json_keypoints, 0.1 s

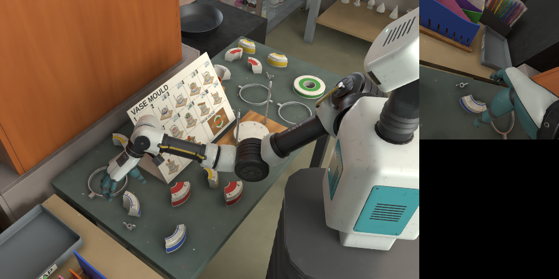R 616 -167 121, 0 0 -100, 78 62 0, 96, tips 15 -12 123, 21 106 124, 4 106 125, -13 107 122, -28 104 102. Base. Camera 272 567 1148, 8 -69 -72, -99 -12 0
{"arm": {"points": [616.7, -166.9, 240.5, 571.1, -203.3, 120.7, 661.8, -131.0, 120.4], "thumb": [15.0, -12.1, 123.1], "index": [21.1, 105.7, 124.2], "middle": [4.0, 106.4, 125.3], "ring": [-12.5, 106.7, 121.6], "little": [-28.1, 104.4, 102.2]}, "base": [0.0, 0.0, 0.000]}

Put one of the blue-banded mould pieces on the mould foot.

{"arm": {"points": [614.1, -167.5, 241.5, 568.7, -203.8, 121.6, 659.4, -131.6, 121.5], "thumb": [14.9, -12.0, 123.1], "index": [21.1, 105.6, 124.3], "middle": [3.9, 106.3, 125.3], "ring": [-12.6, 106.7, 121.6], "little": [-28.2, 104.3, 102.2]}}
